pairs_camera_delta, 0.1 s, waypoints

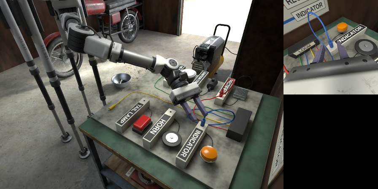R 207 76 657, 43 82 -38, -89 31 -32, 40. Base. Camera 558, -6 -79 -61

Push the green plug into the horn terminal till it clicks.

position x=-20 y=-67 z=+26 rotation rx=+15.3 ry=+2.8 rz=+9.7 | base forward=+0 left=+1 turn_left=+0.0
